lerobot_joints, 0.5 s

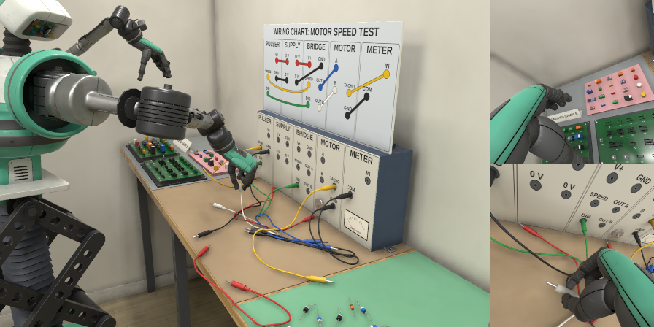R joints 89 79 -100 117 49 -67 99, 478 -348 69, 4 21 -98, 69 -71 -13, 0, tips 15 36 123, 17 57 124, 6 45 63, -10 43 56, -22 42 51. L joints 98 40 -62 108 66 -100 58, 512 113 353, 0 0 -100, -100 0 0, 96, tips 15 12 123, 21 -106 124, 4 -106 125, -13 -107 122, -28 -104 102. Torso joints 254. Base. Camera -320 -1164 510, 67 67 -31, 70 -71 -1
{"right_j1.pos": 89.4, "right_j2.pos": 79.4, "right_j3.pos": -100.2, "right_j4.pos": 117.4, "right_j5.pos": 49.1, "right_j6.pos": -66.9, "right_j7.pos": 99.5, "right_grip.pos": 0, "right_thumb_x.pos": 15.2, "right_thumb_y.pos": 36.3, "right_thumb_z.pos": 123.5, "right_index_x.pos": 16.7, "right_index_y.pos": 57.2, "right_index_z.pos": 124.0, "right_middle_x.pos": 6.0, "right_middle_y.pos": 44.7, "right_middle_z.pos": 62.7, "right_ring_x.pos": -10.0, "right_ring_y.pos": 43.3, "right_ring_z.pos": 55.7, "right_little_x.pos": -22.1, "right_little_y.pos": 41.6, "right_little_z.pos": 50.6, "left_j1.pos": 98.0, "left_j2.pos": 40.5, "left_j3.pos": -61.9, "left_j4.pos": 107.7, "left_j5.pos": 65.6, "left_j6.pos": -100.4, "left_j7.pos": 58.5, "left_grip.pos": 100, "left_thumb_x.pos": 15.1, "left_thumb_y.pos": 12.0, "left_thumb_z.pos": 123.1, "left_index_x.pos": 21.1, "left_index_y.pos": -105.7, "left_index_z.pos": 124.2, "left_middle_x.pos": 4.0, "left_middle_y.pos": -106.2, "left_middle_z.pos": 125.3, "left_ring_x.pos": -12.5, "left_ring_y.pos": -106.9, "left_ring_z.pos": 121.6, "left_little_x.pos": -28.1, "left_little_y.pos": -104.4, "left_little_z.pos": 102.2, "t1.pos": 254.1, "forward.pos": 0.0, "left.pos": 0.0, "turn_left.pos": 0.0}

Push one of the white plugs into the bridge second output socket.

{"right_j1.pos": 90.3, "right_j2.pos": 78.4, "right_j3.pos": -96.2, "right_j4.pos": 110.5, "right_j5.pos": 56.3, "right_j6.pos": -74.4, "right_j7.pos": 110.8, "right_grip.pos": 0, "right_thumb_x.pos": 16.2, "right_thumb_y.pos": 47.4, "right_thumb_z.pos": 119.8, "right_index_x.pos": 18.0, "right_index_y.pos": 48.0, "right_index_z.pos": 121.0, "right_middle_x.pos": 6.0, "right_middle_y.pos": 44.7, "right_middle_z.pos": 62.6, "right_ring_x.pos": -10.2, "right_ring_y.pos": 42.7, "right_ring_z.pos": 56.2, "right_little_x.pos": -21.8, "right_little_y.pos": 41.6, "right_little_z.pos": 50.6, "left_j1.pos": 98.0, "left_j2.pos": 40.5, "left_j3.pos": -61.9, "left_j4.pos": 107.8, "left_j5.pos": 65.6, "left_j6.pos": -100.4, "left_j7.pos": 58.5, "left_grip.pos": 100, "left_thumb_x.pos": 15.1, "left_thumb_y.pos": 12.0, "left_thumb_z.pos": 123.1, "left_index_x.pos": 21.1, "left_index_y.pos": -105.7, "left_index_z.pos": 124.2, "left_middle_x.pos": 4.0, "left_middle_y.pos": -106.2, "left_middle_z.pos": 125.3, "left_ring_x.pos": -12.5, "left_ring_y.pos": -106.9, "left_ring_z.pos": 121.6, "left_little_x.pos": -28.1, "left_little_y.pos": -104.4, "left_little_z.pos": 102.2, "t1.pos": 254.1, "forward.pos": 0.2, "left.pos": 0.0, "turn_left.pos": 0.0}
